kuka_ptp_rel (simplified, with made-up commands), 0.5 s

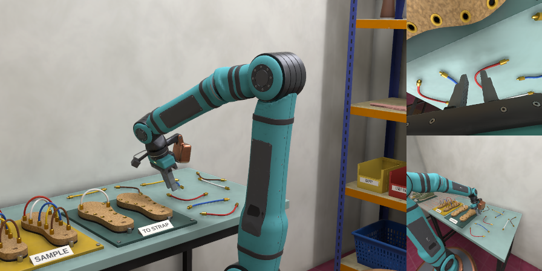R joints -7 -10 128 -22 69 113, 497 -27 64, -4 -36 -93, 99 -12 1, 24. Camera -980 1003 627, 77 -61 -21, -62 -79 1

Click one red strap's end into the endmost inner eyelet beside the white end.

PTP_REL {A1 5.14, A2 -1.45, A3 8.27, A4 -27.20, A5 -7.91, A6 2.28}
